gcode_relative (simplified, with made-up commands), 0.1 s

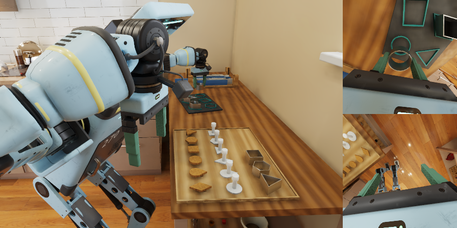R 378 -261 296, 0 0 -100, 0 -100 0, 110. L 183 852 86, -1 1 -100, -74 -67 0, 57. Base. Camera 583 -637 549, -35 85 -40, 93 37 -2

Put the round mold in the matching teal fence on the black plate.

T2 G91 G1 X3.1 Y-3.3 Z-10.4 A0.0 B0.0 C0.0 S47.8
